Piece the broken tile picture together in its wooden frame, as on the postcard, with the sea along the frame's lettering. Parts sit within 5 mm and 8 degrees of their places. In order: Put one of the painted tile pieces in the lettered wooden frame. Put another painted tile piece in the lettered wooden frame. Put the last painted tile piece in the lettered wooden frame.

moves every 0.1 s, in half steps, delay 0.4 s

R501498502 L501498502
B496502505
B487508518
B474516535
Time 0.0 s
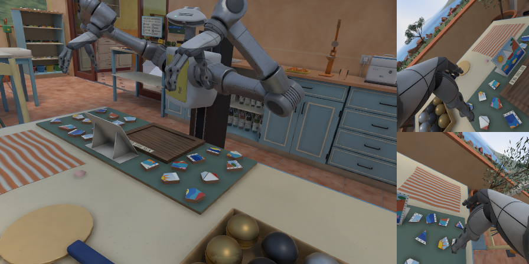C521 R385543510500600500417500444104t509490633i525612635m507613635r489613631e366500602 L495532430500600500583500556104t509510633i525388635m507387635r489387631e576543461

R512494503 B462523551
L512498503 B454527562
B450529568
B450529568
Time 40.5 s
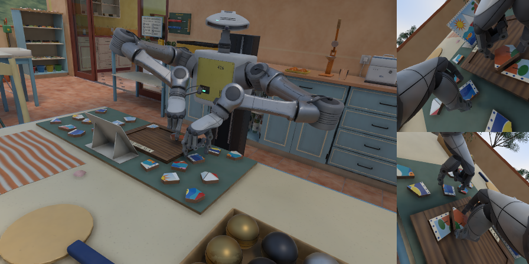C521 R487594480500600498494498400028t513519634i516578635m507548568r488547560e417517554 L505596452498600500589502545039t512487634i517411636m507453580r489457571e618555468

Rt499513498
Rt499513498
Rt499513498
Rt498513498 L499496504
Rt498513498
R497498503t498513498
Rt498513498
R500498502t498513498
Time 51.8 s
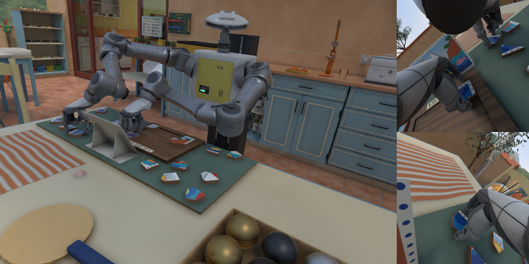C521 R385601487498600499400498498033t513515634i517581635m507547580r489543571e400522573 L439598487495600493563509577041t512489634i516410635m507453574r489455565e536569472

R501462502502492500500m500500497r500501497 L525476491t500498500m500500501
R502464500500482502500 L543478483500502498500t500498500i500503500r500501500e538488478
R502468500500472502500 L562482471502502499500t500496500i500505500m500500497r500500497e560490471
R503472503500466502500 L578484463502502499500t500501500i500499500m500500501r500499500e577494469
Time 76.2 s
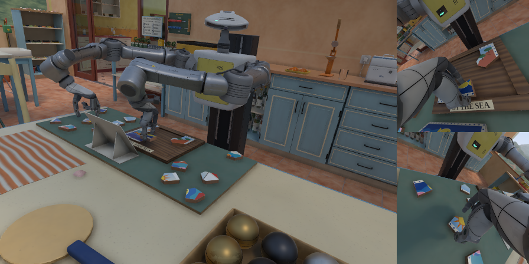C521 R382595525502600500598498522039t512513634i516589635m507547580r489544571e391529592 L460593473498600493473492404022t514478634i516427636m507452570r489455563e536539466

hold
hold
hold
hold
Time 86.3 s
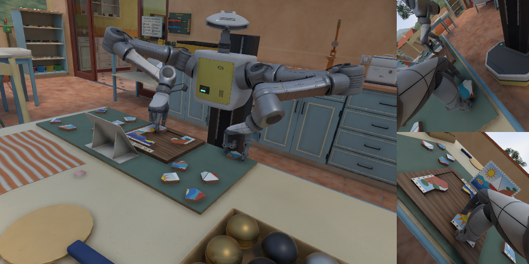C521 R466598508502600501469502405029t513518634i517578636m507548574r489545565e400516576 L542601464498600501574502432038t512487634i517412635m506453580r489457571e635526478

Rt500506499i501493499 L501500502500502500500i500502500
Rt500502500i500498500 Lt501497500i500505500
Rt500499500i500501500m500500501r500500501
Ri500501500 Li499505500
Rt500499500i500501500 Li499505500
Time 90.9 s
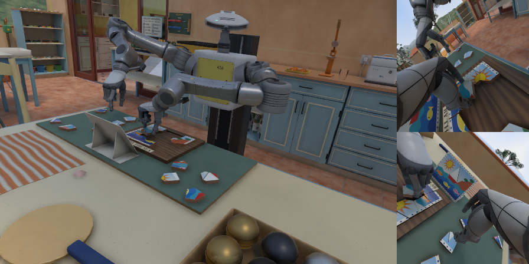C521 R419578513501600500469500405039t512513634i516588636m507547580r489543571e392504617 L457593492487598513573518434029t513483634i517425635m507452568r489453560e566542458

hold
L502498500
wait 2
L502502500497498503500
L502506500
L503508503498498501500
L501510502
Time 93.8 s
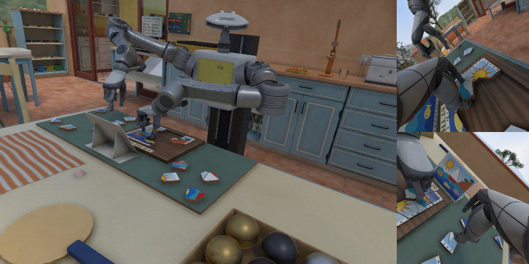C521 R419578513501600500469500405039t512513634i516589636m507547580r489543571e392504617 L455597492486598510574517435031t513486634i517424635m507452568r489453560e566543458

Lt500500499i500489500m500502508r500501506
Lt500499500i500497500m500500507r500501506
R502496500 Li499501500m500499505r500502505
R501496502 L501496502m500499503
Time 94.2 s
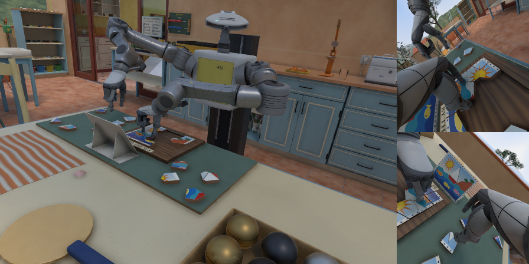C521 R419578513501600500469500405039t512513634i516589636m507547580r489543571e392504617 L455597492486599510574517435036t512488634i517418636m507453570r489454562e566543458

R498498508 L504490501i500502500r500501502
R493500515500502502500 L506482499501502502500t500499500m500500501
R480500534 L507476496501500502500t500499500
R467500556498504500500 L511474486500498500500t500502500i500496500
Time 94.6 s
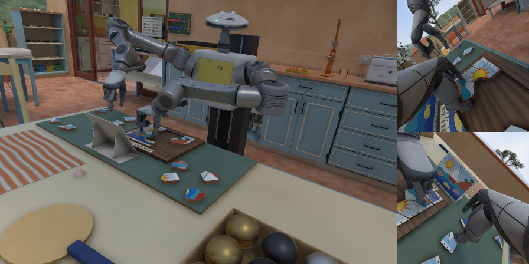C521 R419578513501600500469500405039t512513634i516589636m507547580r489543571e392504617 L455597492487599510575517435038t512488634i516413636m507453579r489456570e565543458

R449498580498504500500t500499500 L520472466499494498500t500502500e519478496
R437500596500506500500e511506611 L532476442497492497500
R433502606500506500500e520506618 L546480414497490497500
R430508607 L557486394499490496500
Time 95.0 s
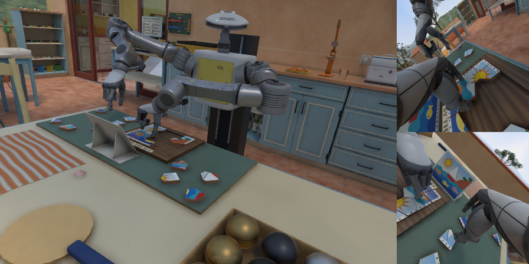C521 R416578517500600500468500405039t512513634i516589636m507547580r489543571e391505625 L456594491486598511574518436037t512487634i516414636m507453580r489457571e567542458

R431518605500504500500 L564492383499490496500
R433526602500506500500 L562496381497490495500
R442534589 L563498379497490495500e531498501
R452538575500504500500 L565500379497490495500e521496499
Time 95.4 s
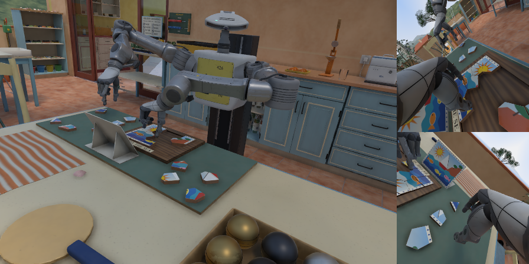C521 R400579540500600498464498407040t512512634i516589636m507547580r489543571e395507651 L465589474487599508579515441040t512488634i516410636m507453580r489457571e577538457

R466538552500504502500 L565500379497490495500e515500499
R480538532501504502500 L565500379497490493500e506502501
R493536515502504500500 L563500379497490493500e494502501
R499532506500502500500 L562500381497490495500e482502496
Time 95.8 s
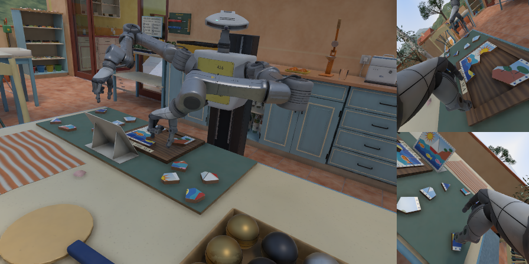C521 R389585557500600498462498408040t512512634i516589636m507547580r489543571e402511669 L477589452489599506583512445041t512488634i516410636m507453580r489457571e585538458

R502524500 L562502383497490495500e474506498
R502514500 L559506388496490493500e457504498
L552510401496488493500e451504497
R501502502 L541514419497490495500e445504500
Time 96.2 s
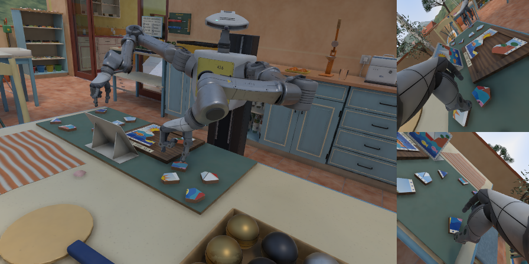C521 R385593563500600498459498409040t512512634i516589636m507547580r489543571e403513670 L490589427492600504587509451041t512488634i516410636m507453580r489457571e586538458

L530516443497490495500
L520518468497492495500
L509516486497494495500
L503514495
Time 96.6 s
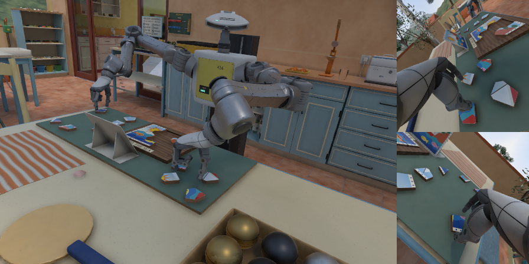C521 R385596563499600498459498409040t512512634i516589636m507547580r489543571e402513670 L502591405495600503591506458041t512488634i516410636m507453580r489457571e578539457

L500510500
L500506502
hold
hold
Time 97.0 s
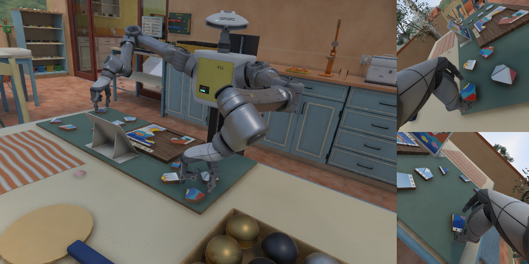C521 R385596563499600498459498409040t512512634i516589636m507547580r489543571e402513670 L505595398497600502593503462041t512488634i516410636m507453580r489457571e574540457

hold
R500502500
R500508498
R502512499
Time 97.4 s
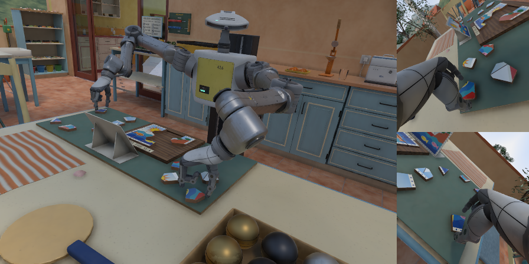C521 R385596563499600498459498409040t512512634i516589636m507547580r489543571e402513670 L505596398498600501593503462041t512488634i516410636m507453580r489457571e574540457

R504514499
R504514501
R502512500
R500508500
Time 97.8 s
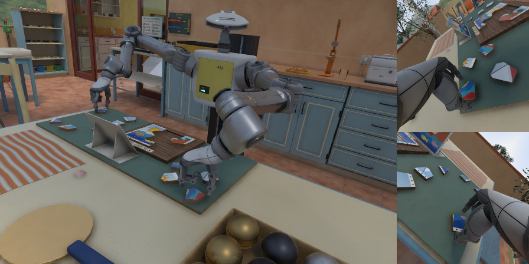C521 R385598562499600498459498409040t512512634i516589636m507547580r489543571e402513669 L505596398498600501593503462041t512488634i516410636m507453580r489457571e574540457

R502504500
hold
hold
hold
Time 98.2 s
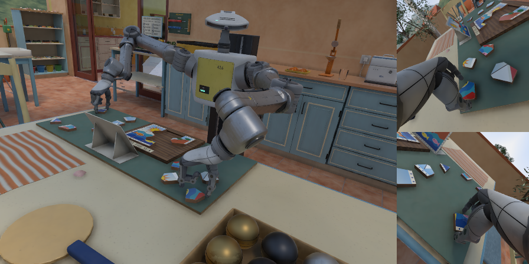C521 R385600562499600498459498409040t512512634i516589636m507547580r489543571e401514668 L505596398498600501593503462041t512488634i516410636m507453580r489457571e574540457

Rt500502500i500497500
Rt501503500i500496500
Ri500496500
Ri500495500
Rt500502500i500494499
Rt500502500i500494499
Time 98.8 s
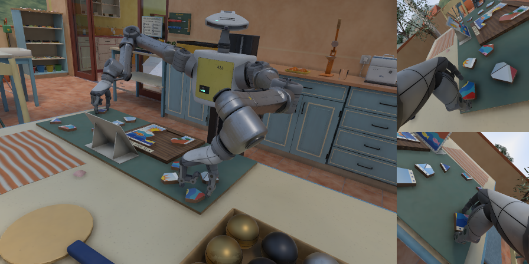C521 R385601562499600498459498409037t513513634i516586636m507547580r489543571e401514668 L505596398498600501593503462041t512488634i516410636m507453580r489457571e574540457

Rt501503500i500495500
Rt501503500i500499500
R501492502i500498500
R501478502t500504500i500496499m500500497r500500497
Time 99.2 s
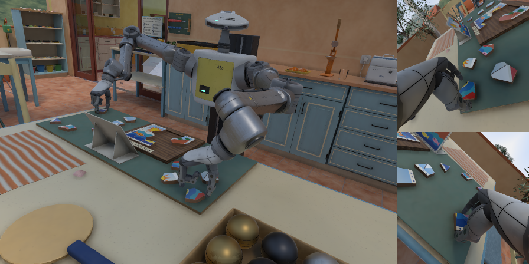C521 R385601562499600498459498409032t513516634i516580635m507547580r489543571e401514668 L505596398498600501593503462041t512488634i516410636m507453580r489457571e574540457

R502466500t500504500
R502462499502498500500t500506499i501494499m500500497r500500497
R508460492502486500500t500506499m500500497r500500497
R519460482502470500500t500506500m500500497r500500497 L501500502
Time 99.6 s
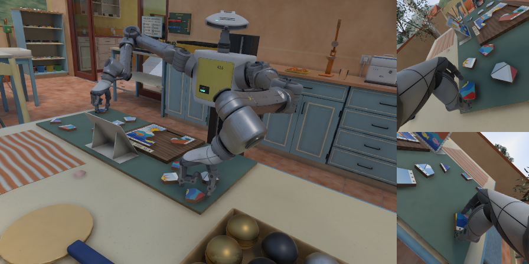C521 R385599562499600498459498409031t513517634i516579635m507547579r489543570e401514668 L505596398498600501593503462041t512488634i516410636m507453580r489457571e574540457

R533466464502456500500t500505500m500500497r500501497
R552470442502444500500
R567478425502438500500e467476419
R578486413500436500500
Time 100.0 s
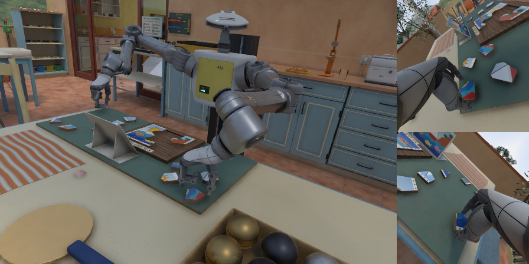C521 R386591561499600499469498405030t513517634i517579635m507548575r489544566e402512669 L505596398498600501593503462041t512488634i516410636m507453580r489457571e574541457

R580492410502438500500
R585496409502438500500
R583496408502438500500
R582498410500438500500e482496363
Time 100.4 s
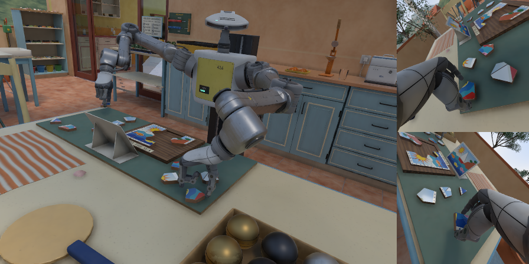C521 R399587546499600499511499401030t513517634i517579635m507548573r489544564e397508655 L505596398498600501593502462041t512488634i516410636m507453580r489457571e574541457

R582498410500438500500e489506360
R584496411500438500500e496520357
R584498411502436500500e503532355
R582498410500436500500e513538353
